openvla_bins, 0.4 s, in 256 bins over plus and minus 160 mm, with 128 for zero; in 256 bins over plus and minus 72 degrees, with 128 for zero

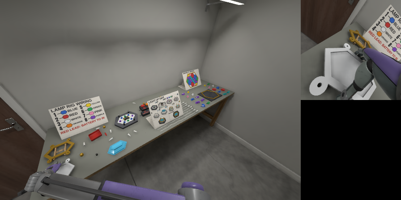R -653 528 697, -1 82 58, -54 -49 69, 93, tips 15 -24 115, 21 118 110, 4 118 115, -12 118 112, -28 109 93. Base. Camera 1703, 0 -82 -57

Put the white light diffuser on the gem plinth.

146 97 141 128 128 128 255 128 132 129 128 125 130 128 126 129 128 128 128 128 127 129 128 128 128
